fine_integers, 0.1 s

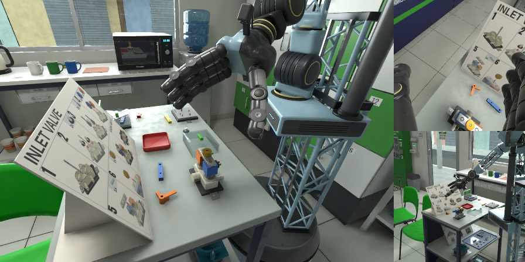R 426 497 282, 51 62 -60, 81 -58 9, 152, tips 0 -92 176, 30 90 178, 0 90 178, -30 90 178. Camera 445 834 427, 2 -86 -50, -100 -4 2
42638,49661,28188,-22370,-12188,-11740,15230,0,-9245,17600,3035,9028,17817,0,9027,17817,-3034,9027,17817

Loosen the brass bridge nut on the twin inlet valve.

41595,46779,26474,-23073,-12935,-10226,15230,0,-9233,17606,3034,9012,17824,0,9012,17824,-3034,9012,17824
